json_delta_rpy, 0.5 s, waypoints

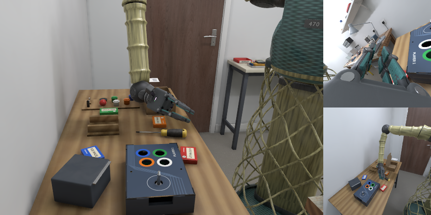R 591 -242 161, 15 99 -5, 52 -12 -84, 19. Base. Camera 1232 181 495, -72 -58 -38, -64 77 3

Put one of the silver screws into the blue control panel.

{"arm": {"position": {"x": -32.8, "y": -13.8, "z": 10.5}, "rotation": {"roll": -5.2, "pitch": -25.3, "yaw": 18.0}}}
